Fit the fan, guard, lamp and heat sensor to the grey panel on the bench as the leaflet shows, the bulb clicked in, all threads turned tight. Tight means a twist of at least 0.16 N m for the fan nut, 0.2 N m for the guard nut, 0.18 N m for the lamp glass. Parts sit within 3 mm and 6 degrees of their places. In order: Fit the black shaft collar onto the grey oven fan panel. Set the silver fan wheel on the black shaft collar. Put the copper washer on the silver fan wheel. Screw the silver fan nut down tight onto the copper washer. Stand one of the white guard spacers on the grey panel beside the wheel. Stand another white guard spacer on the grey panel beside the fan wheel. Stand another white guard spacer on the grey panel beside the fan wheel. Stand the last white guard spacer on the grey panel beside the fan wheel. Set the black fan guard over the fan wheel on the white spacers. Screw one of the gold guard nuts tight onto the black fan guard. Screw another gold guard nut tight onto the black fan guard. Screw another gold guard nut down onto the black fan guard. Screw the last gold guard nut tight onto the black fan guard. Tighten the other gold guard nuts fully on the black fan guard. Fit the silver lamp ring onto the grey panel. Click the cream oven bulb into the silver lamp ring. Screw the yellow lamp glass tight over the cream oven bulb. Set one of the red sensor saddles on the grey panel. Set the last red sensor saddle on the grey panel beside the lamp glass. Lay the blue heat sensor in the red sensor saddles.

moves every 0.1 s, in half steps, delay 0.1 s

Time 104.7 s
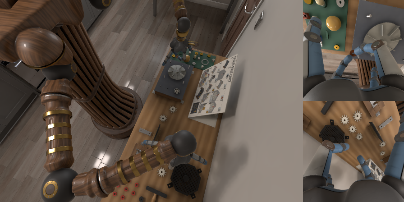C566 R530700271500600500532500595044t500468679i646500657m500532679r354500657e431641240 L551734439501600500553500415015t500517663i621500675m500482663r376500674e524630532

L491488409498498499500
L494504430498498499500
L497516456
L498522482
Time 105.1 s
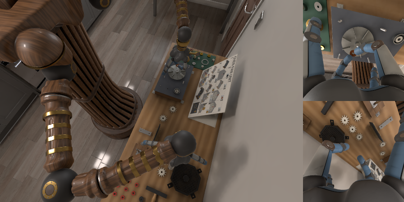C566 R530700271500600500532500595044t500468679i646500657m500532679r354500657e430641240 L550733420500600500555500417015t500517663i621500675m500482663r376500674e533632518

L496518499
L497510503
hold
hold
